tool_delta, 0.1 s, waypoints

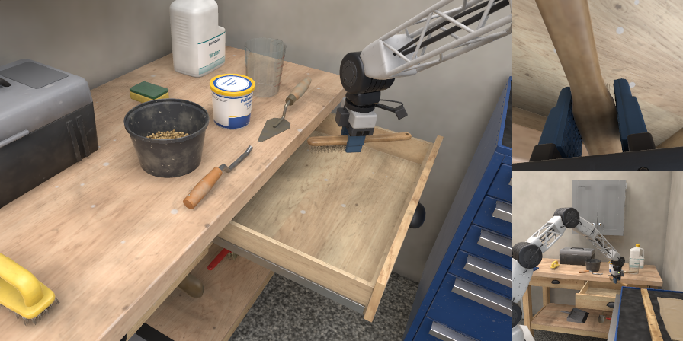R 264 543 857, 0 100 0, 16 0 -99, 30. Camera 1437, 3 60 80, 100 -5 0

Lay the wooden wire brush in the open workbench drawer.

R551437560500500489470
